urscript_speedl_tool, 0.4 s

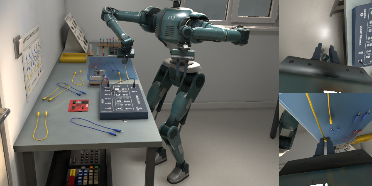R -82 529 1944, -9 76 64, -99 -1 -14, 10. L 228 442 1427, -4 99 -16, -96 1 29, 26. Base. Camera 628, 1 36 93, 100 -4 0

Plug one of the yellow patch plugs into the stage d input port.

speedl(in_tool([0.072, 0.010, -0.266, 0.08, 1.06, 0.11]), a=5) # right
rq_move(255) # right
speedl(in_tool([0.000, 0.000, 0.000, 0.00, 0.00, 0.00]), a=5) # left
rq_move(196) # left
set_base([0.000, 0.000, 0.000])
